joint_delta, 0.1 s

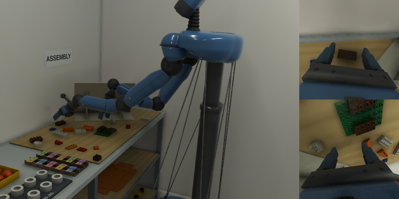R joints -28 25 94 0 -105 36, 554 39 86, 21 11 -97, 12 98 14, 69. L joints -5 41 50 12 -42 164, 828 121 68, 74 -20 -64, -27 -96 0, 77. Torso joints 647. Base. Camera -311 1696 690, 31 -92 -25, -94 -33 6

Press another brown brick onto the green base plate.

L502509451520537475500 B500500500
